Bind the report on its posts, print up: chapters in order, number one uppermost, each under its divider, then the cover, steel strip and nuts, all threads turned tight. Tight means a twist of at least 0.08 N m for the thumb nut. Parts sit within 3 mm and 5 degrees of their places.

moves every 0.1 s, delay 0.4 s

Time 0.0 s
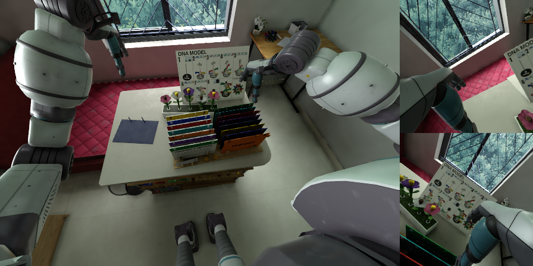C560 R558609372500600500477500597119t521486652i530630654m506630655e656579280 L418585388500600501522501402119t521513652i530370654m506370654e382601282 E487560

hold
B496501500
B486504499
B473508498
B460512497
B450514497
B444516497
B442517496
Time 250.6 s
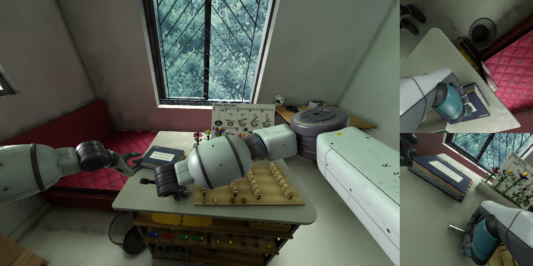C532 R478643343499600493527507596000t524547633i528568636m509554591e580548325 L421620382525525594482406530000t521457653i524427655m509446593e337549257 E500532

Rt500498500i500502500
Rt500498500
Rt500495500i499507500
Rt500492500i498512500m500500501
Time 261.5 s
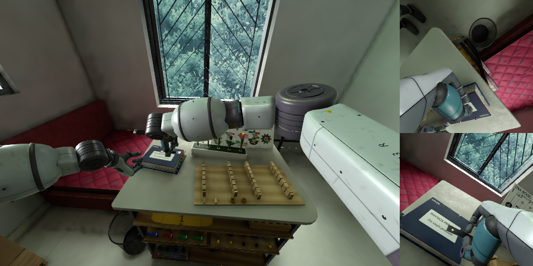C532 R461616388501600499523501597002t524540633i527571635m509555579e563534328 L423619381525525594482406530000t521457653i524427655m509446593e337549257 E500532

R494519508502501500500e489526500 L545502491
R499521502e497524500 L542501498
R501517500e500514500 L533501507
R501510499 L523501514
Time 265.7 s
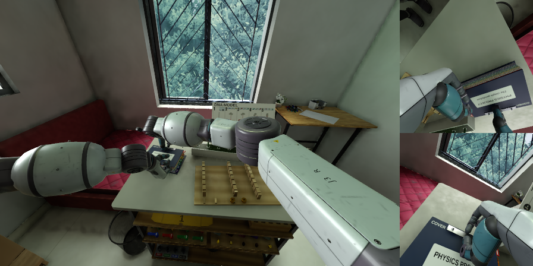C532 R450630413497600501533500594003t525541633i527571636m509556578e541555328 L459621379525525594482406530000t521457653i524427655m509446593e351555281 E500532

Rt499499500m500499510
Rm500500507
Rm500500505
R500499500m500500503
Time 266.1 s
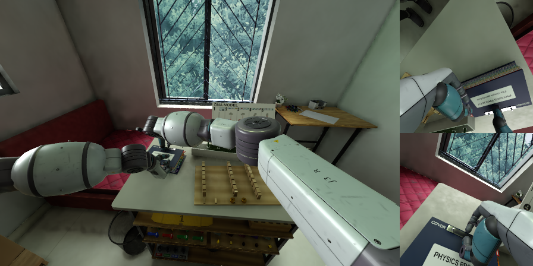C532 R450630413497600501533500594006t525538633i527575636m509555580e541555328 L459621379525525594482406530000t521457653i524427655m509446593e351555281 E500532

R500496500
R500489500t500497500i499503500
R502481499500499500500
R507474496500497500500
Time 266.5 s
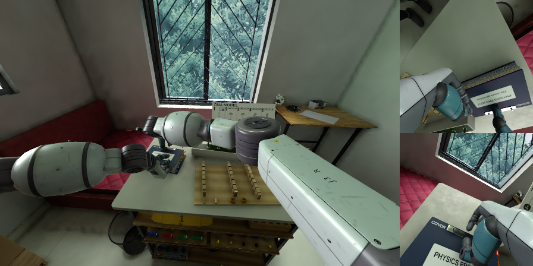C532 R450630413497600501533500594009t524537633i526579635m509554591e541555328 L459621379525525594482406530000t521457653i524427655m509446593e351555281 E500532

R514468493500493499500i500501500e527479503
R523467487500487498500m500500501e543476502
R531469480499482498500e556478500
R537478471499477499500e568484496
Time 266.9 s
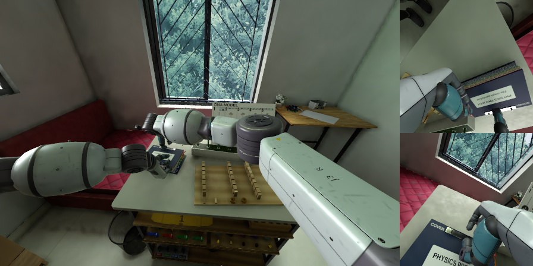C532 R451626412497600501533500594012t524535633i526581635m509554592e543553328 L459621379525525594482406530000t521457653i524427655m509446593e351555281 E500532

R540486465499474500500e575489490
R541493461498472500500e574493485
R541496458498472500500e572496480
R542501457498474500500e569500476
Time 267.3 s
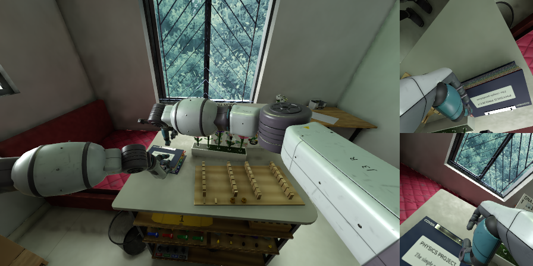C532 R460612407500600501515499599013t524534633i526582635m509554593e560544329 L459621379525525594482406530000t521457653i524427655m509446593e352555281 E500532

R543504459498478500500e562501474
R543508460498483500500e558503472
R543511460498487501500e553505470
R543514461498490500500e551506468
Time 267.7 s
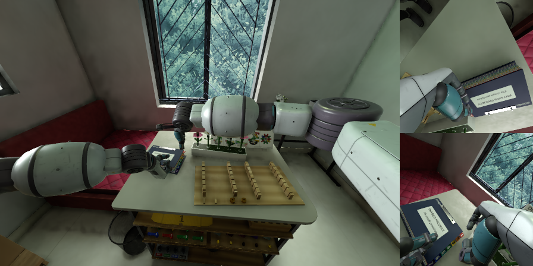C532 R477608390500600501475499597013t524534633i526582635m509554593e592540322 L459621379525525594482406530000t521457653i524427655m509446593e351555281 E500532

R544514462499491500500e549505465
R544516461499492500500e546505463
R544514461499492500500e544504460
R543515461498491500500e542503458
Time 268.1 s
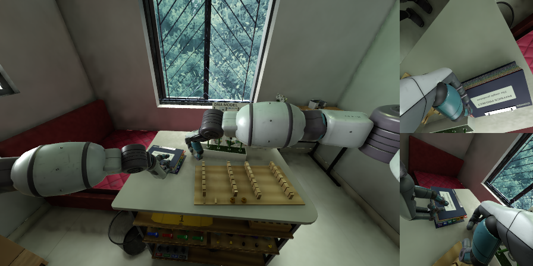C532 R496611372500600501450499587013t524534633i526582635m509554593e618541310 L459621379525525593482406530000t521457653i524427655m509446593e351555281 E500532

R544515461498491500500
R541516463499492500500
R537518466499494500500
R529519472499495500500
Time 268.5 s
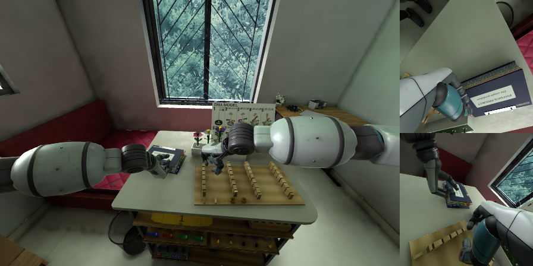C532 R514616355500600502439499580013t524534633i526582635m509554593e638543293 L459621379526525594482406530000t521457653i524427655m509446593e351555281 E500532

R519518480
R510513489499499499500e507500489
R504508495
hold
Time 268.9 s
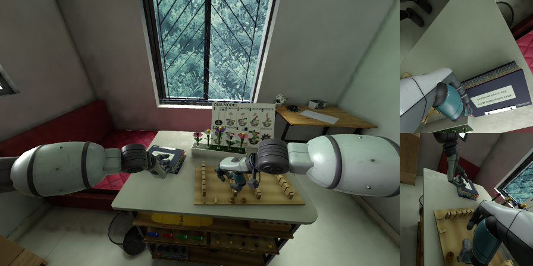C532 R532623339500600501430499572013t524534633i526582635m509554593e654546274 L459621379526524594482406530000t521457653i524427655m509446593e351555281 E500532

R500501500499500500500
hold
hold
hold
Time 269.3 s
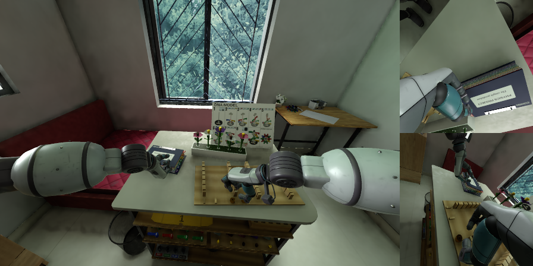C532 R537629333500600501429499570013t524534633i526582635m509554593e658547267 L459621379525524594482406529000t521457653i524427655m509446593e351555281 E500532

hold
R499506501500498500500
R497512501500496500500
R496518501500494500500
R496520502500494500500
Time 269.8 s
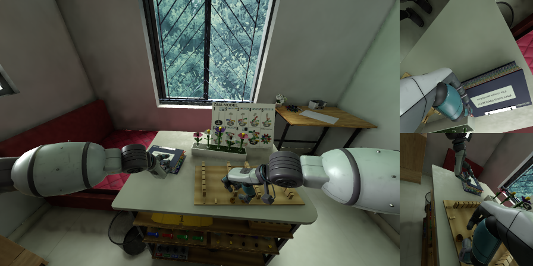C532 R537629333500600500429500570013t524534633i526582635m509554593e658547267 L459621379525525594482406530000t521457653i524427655m509446593e351555281 E500532

R498518502
R499515500500499500500
R500511500
R501511499
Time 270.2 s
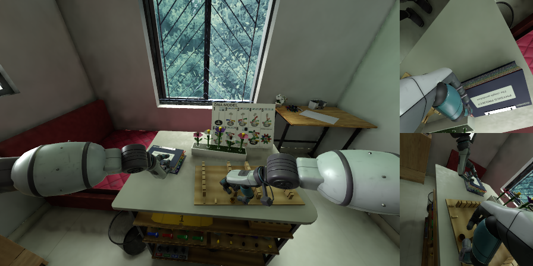C532 R536633333500600500425500566013t524534633i526582635m509554593e657549269 L459621379525525594482406530000t521457653i524427655m509446593e351555281 E500532

Rm500501504
hold
R502509498m499500507
Rm499500508
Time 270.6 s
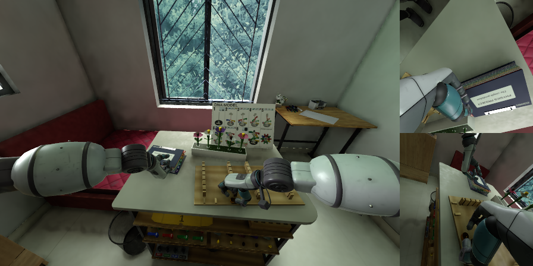C532 R535638335500600501423500563013t524534633i526582635m509554589e655551271 L459621379525524594482406529000t521457653i524427655m509446593e352555281 E500532

hold
R502507499m500501508
R502503499m500502508
R502496499m500502509e502494498
R501488500m500501508
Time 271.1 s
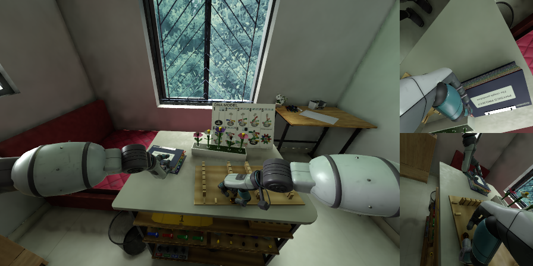C532 R535639335501600501422500563013t524534633i526582635m508554588e655551271 L459621379525524594482406529000t521457653i524427655m509446593e352555281 E500532

R501481501499503501500
R503478500499508501500m500500499
R507483499500516500500m500499498
R510490500500523500500m500499497
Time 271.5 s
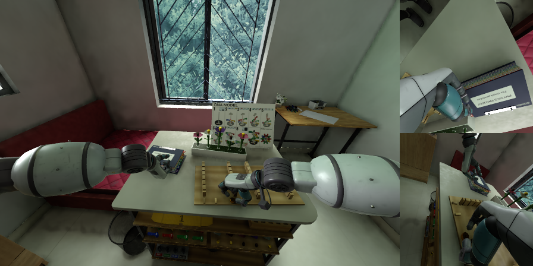C532 R536637334501600501423500563014t524534633i526582635m508555594e656550270 L459621379525524594482406530000t521457653i524427655m509446593e351555281 E500532

R512496500500528500500m500499497e501506496
R513499500501531499500m500500497e499505501
R513500500501532499500
R512500500500531500500
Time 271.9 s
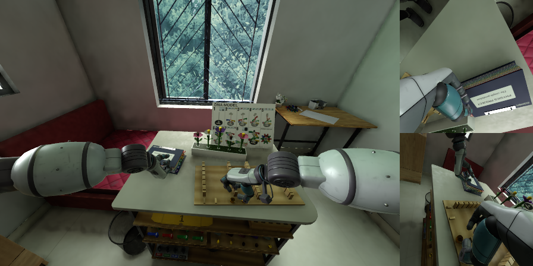C532 R537630334500600500431500573014t524534633i526582635m509555597e657548267 L459621379525524594482406529000t521457653i524427655m509446593e351555281 E500532

R512501500500528499500
R512501500501524499500
R510501500501516499500e496503506
R506502499500508499500e496499505
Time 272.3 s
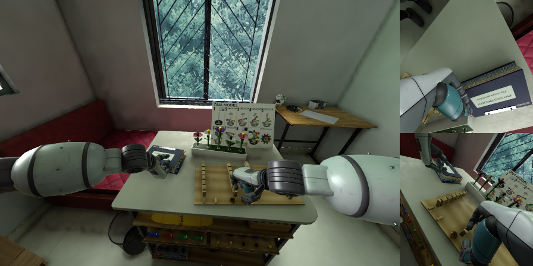C532 R543628334500600500470500595014t524534633i526582635m509554593e658551267 L459621379525525594482406530000t521457653i524427655m509446593e351555281 E500532

hold
R500500500500501499500
hold
R500500500
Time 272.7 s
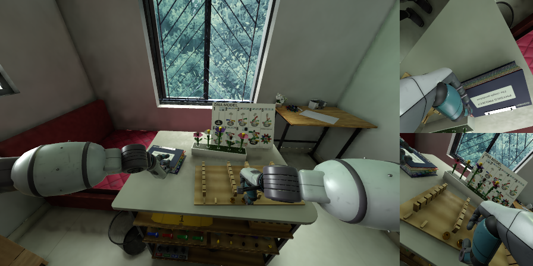C532 R548628334499600501505500600014t524534633i526582635m509554593e656554269 L459621379525525594482406530000t521457653i524427655m509446593e351555281 E500532

hold
hold
R501506499
R501512498
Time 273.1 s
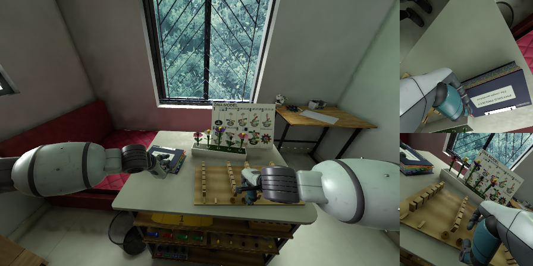C532 R548629334500600500508500600014t524534633i526582635m509554593e655554270 L459621379525525594482406530000t521457653i524427655m509446593e351555281 E500532

R501518498 L500500500
R501521498
R501519499
R501515499
R501510500
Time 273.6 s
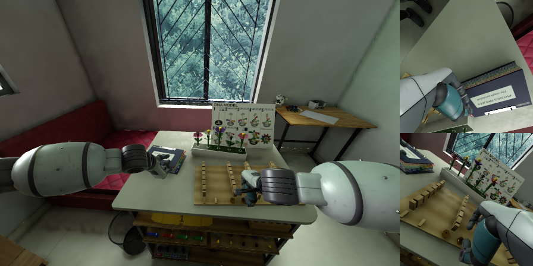C532 R549632333500600500508500600014t524534633i526582635m509554593e655555270 L459621379525525594482406530000t521457653i524427655m509446593e351555281 E500532

R500506500e499499502
R500503500
hold
hold
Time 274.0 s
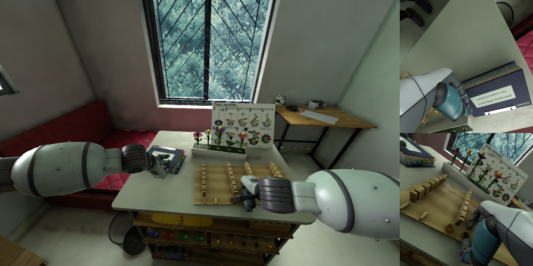C532 R549639333500600500508500600014t524534633i526582635m509554593e655559270 L459621379525525594482406530000t521457653i524427655m509446593e351555281 E500532

Rt500501501i500499501
Rt500504501i500496501
hold
Rt500504500i500495500
Ri501495500
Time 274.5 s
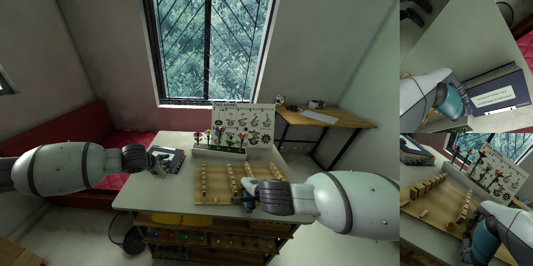C532 R549641333500600501508499600013t524534633i526582635m509554593e655559270 L459621379525524594482406530000t521457653i524427655m509446593e351555281 E500532

Ri500495500
Ri500496500
Rt500498500i500499500
Rt501502498i501497498m500500498
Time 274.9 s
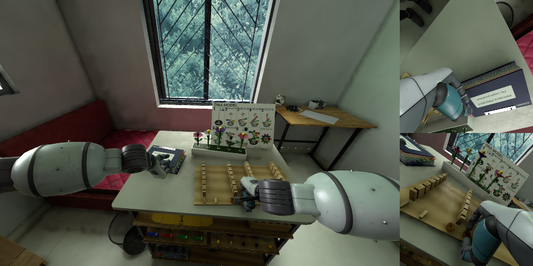C532 R549641333500600501508499600008t524538634i526579635m509554593e655559270 L459621379525525594482406530000t521457653i524427655m509446593e351555281 E500532

Rt501507497i501493497m500499496
R500501499t501509496i501491496
R500499500i501492497m500500496
R500496500t501509497i502491497m500500496
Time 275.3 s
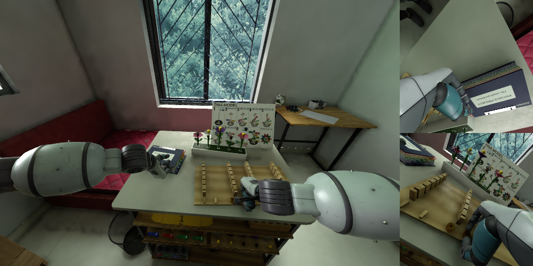C532 R549641333500600501508499600006t524539634i526576635m509554593e655559270 L459621379525525594482406530000t521457653i524427655m509446593e351555281 E500532

R500492500m500500496
R500488500t501509497m500500496
R499480500i501491496m500500496
R498474502500499500500
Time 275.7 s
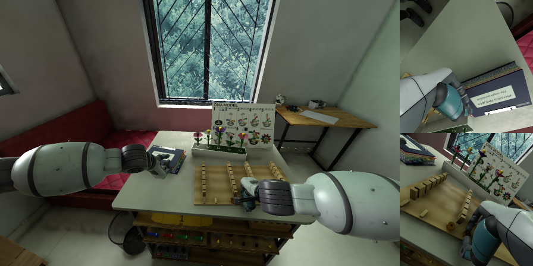C532 R549641333500600500508500600003t524541632i527574634m509554589e655559270 L459621379525525594482406530000t521457653i524427655m509446593e351555281 E500532

R491472507500497500500m500500496e497488507
R482475514499495500500e490487518
R469480524499491500500e482490529
R460487531500488500500m500502499e475494536
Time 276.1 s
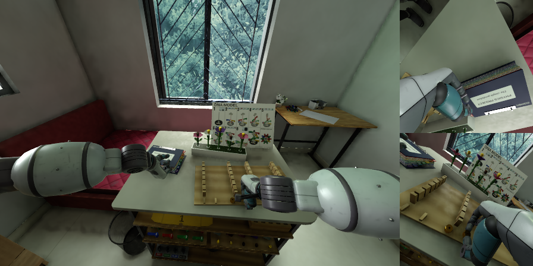C532 R549635333500600500508500600003t524541633i527574635m509554583e655557270 L459621379525524594482406530000t521457653i524427655m509446593e351555281 E500532

R455491534500486500500e471496538
R454492535500486500500e470495537
R453491535500486501500e466496536
R453491535501486501500e467495533
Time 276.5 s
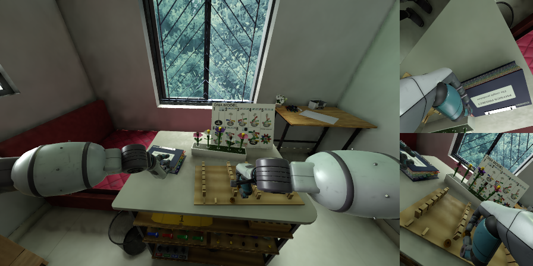C532 R541625339500600500499500600003t524541633i527574635m509554580e651552277 L459621379525524594482406529000t521457653i524427655m509446593e351555281 E500532

R453492536501486501500e466496531
R453493536501486501500e463497530
R453492536501485501500e462496528
R454492536501485501500e462494526
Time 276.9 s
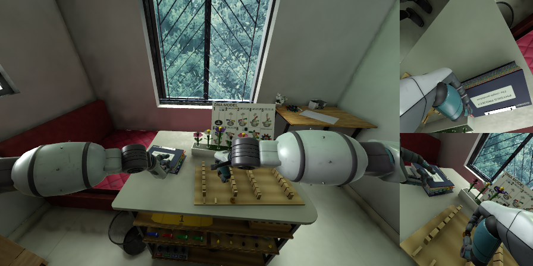C532 R521621354501600499478501598004t524541633i527574635m509556579e637550294 L459621379525525594482406530000t521457653i524427655m509446593e351555281 E500532

R455493536500487501500
R456495537500488501500
R458497538501489501500
R460501538501490501500e456502519
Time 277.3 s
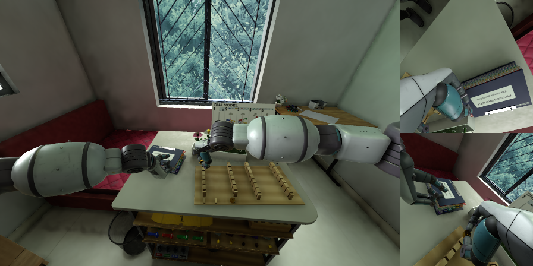C532 R501617369501600499458501591004t524541633i527574635m509556579e621548307 L459621379525525594482406530000t521457653i524427655m509446593e351555281 E500532

R462503538501491500500
R463505537501492500500
R466512532501494501500
R470517525501495501500
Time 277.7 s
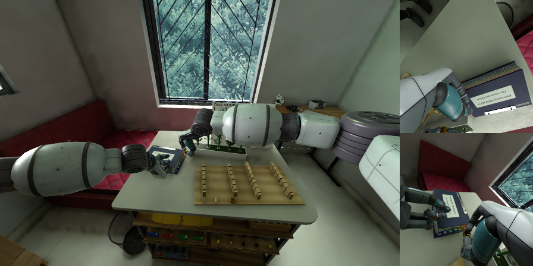C532 R481615385500600499441501581004t524541633i527574635m509556579e602547318 L459621379525525594482406530000t521457653i524427655m509446593e351555281 E500532

R479521516e473512505
R487522508502499500500
R495518503
R499511501
